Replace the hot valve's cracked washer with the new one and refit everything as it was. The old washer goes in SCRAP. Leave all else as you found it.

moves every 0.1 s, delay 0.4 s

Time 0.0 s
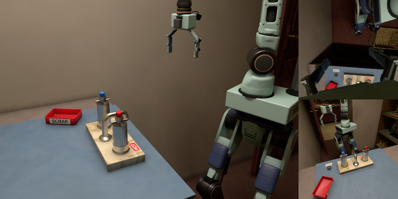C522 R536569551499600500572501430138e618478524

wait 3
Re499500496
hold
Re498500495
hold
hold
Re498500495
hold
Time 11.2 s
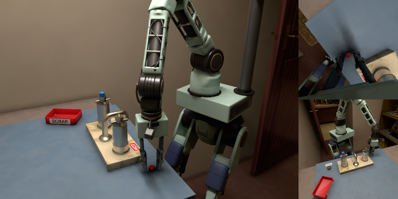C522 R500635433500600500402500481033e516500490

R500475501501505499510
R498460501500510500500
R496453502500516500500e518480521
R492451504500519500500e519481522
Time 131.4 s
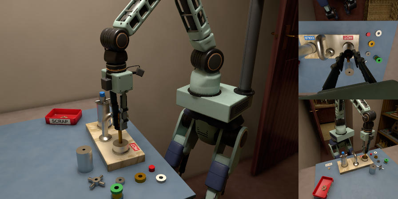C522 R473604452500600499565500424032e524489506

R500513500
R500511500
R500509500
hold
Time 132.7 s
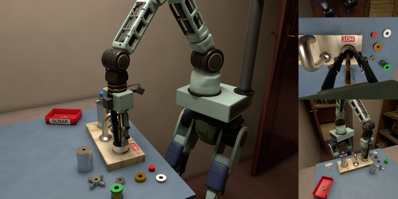C522 R473619452500600500565500424044e517493501

R499451500
R499451499
R504457496500499500500
R512472490500498500500
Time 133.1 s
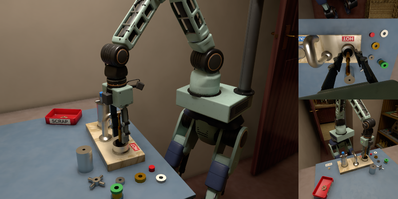C522 R473613452500600500565500424045e520491504

R521487481500498500500
R530499472500498500500
R535508468500498500500
R536516468500498500500
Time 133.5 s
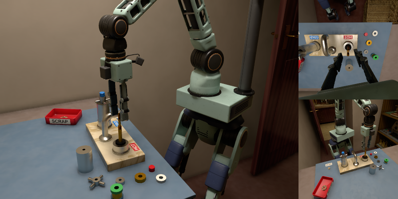C522 R473592451500600500565500424045e529486508

R534522470500498500500
R532526471500497499500e492508483
R529532474500497499500
R525537477500498500500
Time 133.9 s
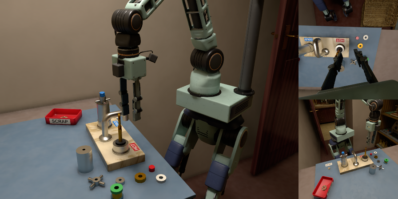C522 R485590440500600500568500426045e533485506

R522541481499498500500
R516544486499498500500
R510543492499498500500
R505536495499497500500
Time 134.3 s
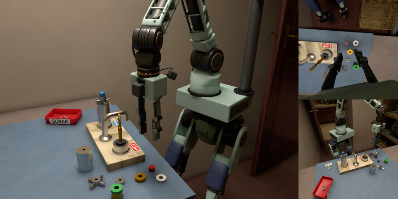C522 R500601428500600501571500429045e530489498

R502523499
R501510500500499500500
R500501500
hold
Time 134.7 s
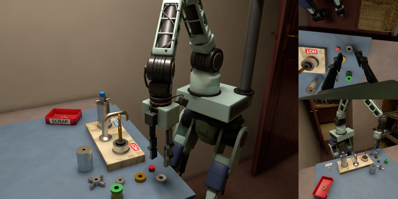C522 R507620421500600500573500431045e526495487

hold
hold
R500510500
R500520500
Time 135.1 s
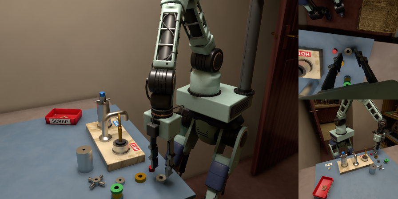C522 R508626421500600500574500433045e525498484

R500521500
R500515500
R500507500
hold
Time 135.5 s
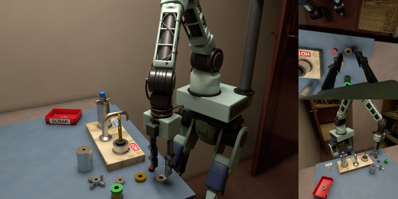C522 R508628421500600500574500433045e524499483

hold
R500500500500500500491
hold
hold
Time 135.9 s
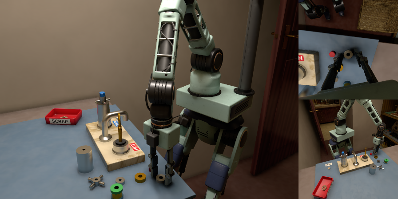C522 R508635421500600500574500433045e523502480

hold
R500500500500500500463
hold
hold
hold
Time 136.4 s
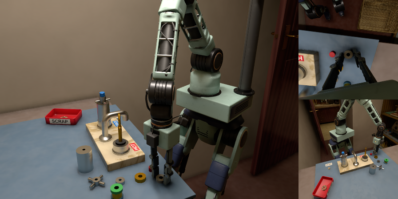C522 R508635421500600500574500433036e523502480

hold
hold
hold
hold
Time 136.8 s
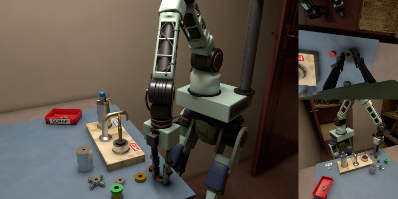C522 R508635421500600500574500433030e523502480

R500487500
R500473500
R498460502
R496454503
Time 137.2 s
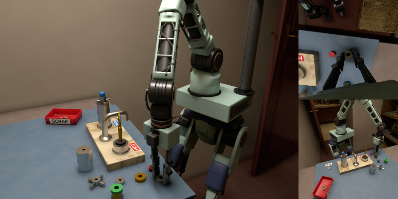C522 R508635421500600500574500433029e523502480

R492452506
R488454510
R483457515
R479460518
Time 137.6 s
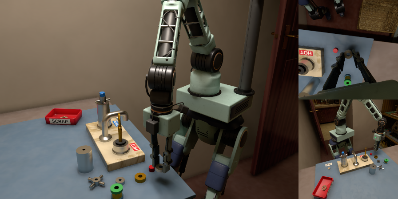C522 R507624421500600500574500433029e525497485

R475466522
R471470526
R468475528
R466480530500500500500
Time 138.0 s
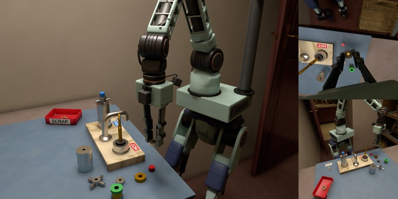C522 R501602427500600500574500433029e531489496

R465487531
R465492531
R471500526e490502509
R479505519
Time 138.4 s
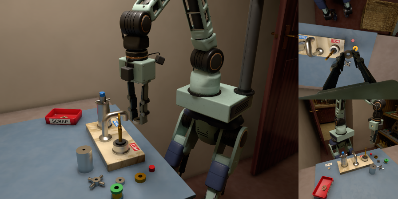C522 R488589438500600500574500433029e533486505

R489505510
R497502502
hold
hold
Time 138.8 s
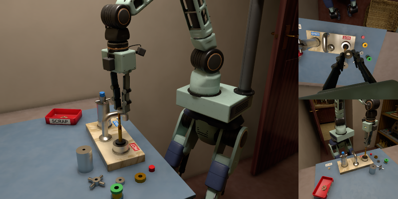C522 R474587450500600500574500433029e530485510

R500512500
R500525500
R500531500
R501529500
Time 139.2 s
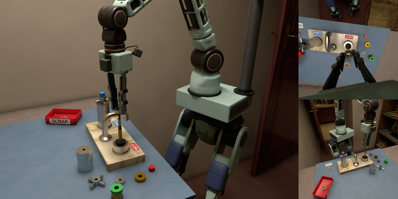C522 R472588452500600500574500433029e529486510

R501523501
R500519500
R500525500
R500532500
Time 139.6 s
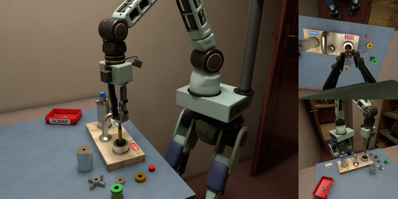C522 R472598452500600500574500433029e526487508

R500530500
R500522500
R500512500
R500504500
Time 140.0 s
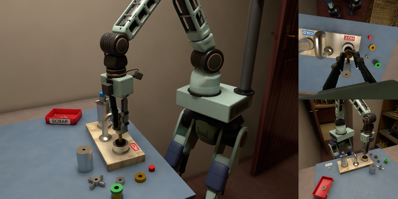C522 R472609452500600500574500433029e522490506

hold
hold
R500502501500500500513
hold
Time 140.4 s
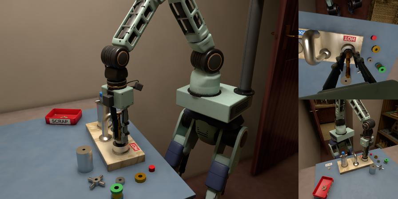C522 R472617452500600500574500433029e518493503

hold
R500500500
hold
hold
R500492500
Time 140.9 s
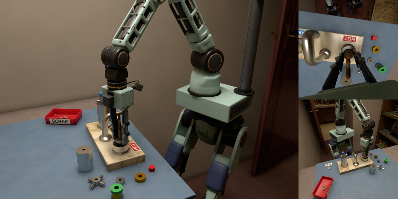C522 R472617452500600500574500433041e518493503

R500478500
R500463500
R500453500
R500451498500499500500
R500455496500496499500
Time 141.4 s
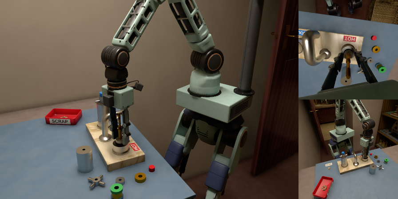C522 R472616452500600500574500433042e518492504

R500468486500491499509
R500484469500486500500
R501498454501482500500
R501507448501480500500
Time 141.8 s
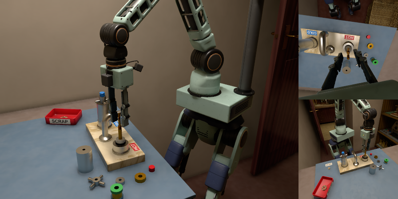C522 R473597452499600500574500433042e526487508

R501514449500480500500
R502518450499481500500
R501523451499481500500
R501529454499481500500
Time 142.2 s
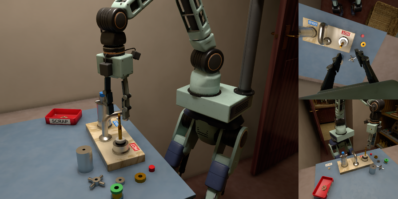C522 R473588439500600500586500449051e524489504

R501536460499480500500
R501541467499480500500
R500541476499481501500e485528482
R500537487499481501500e487521490
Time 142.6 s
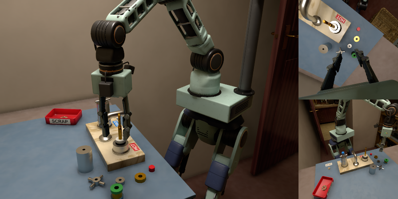C522 R474596418500600501597500476051e515500490

R500525495498479500500
R500512499499476500500
R499502500499481500500
R500499500499491500500
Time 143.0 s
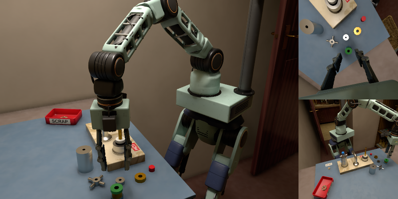C522 R474613403500600501600499506051e508515478

hold
hold
hold
R500519500
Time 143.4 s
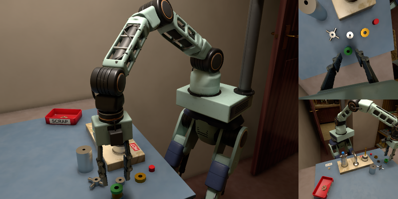C522 R474619401500600500593500537051e505518477

R500536500
R500538500
R501529501
R501516501
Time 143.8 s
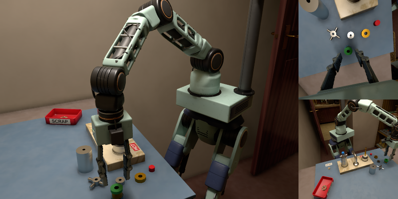C522 R474619401500600500592500539051e504518478

hold
hold
R499499500500500500488
hold
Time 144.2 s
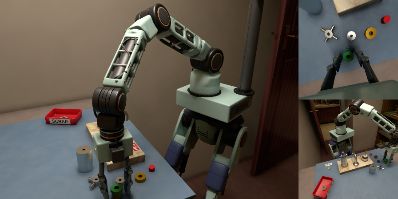C522 R474634401500600500592500539051e502524474

R500500500
hold
R500500500500500500460
hold
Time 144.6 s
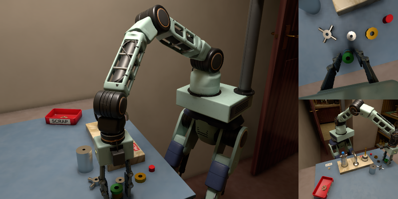C522 R474635401500600500592500539051e502525474

hold
hold
hold
hold
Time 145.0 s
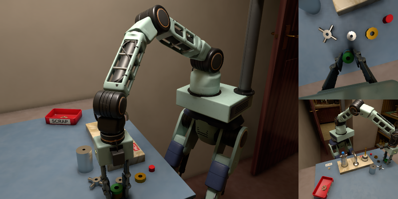C522 R474635401500600500592500539034e502525474

hold
hold
R500492500
R500482500
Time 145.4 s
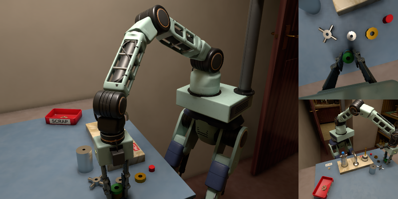C522 R474635401500600500592500539033e502525474

R500471500500498500500
R500463502500496500500
R500459505500494500500
R500459509500494500500
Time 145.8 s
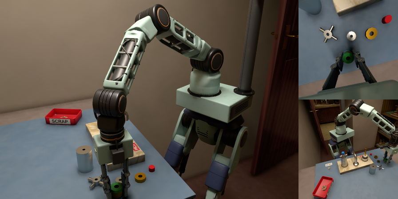C522 R474632401500600500592500539033e502524475

R500460514501494499500
R500462519501493499500
R499465523500493500500
R499467527500494500500
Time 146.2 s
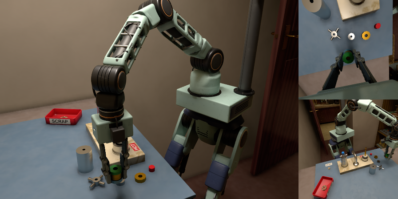C522 R474616403500600500589501545033e505517479

R499471531501494499500
R499475534501493499500
R499479537500493500500
R499482539500494500500e511481531
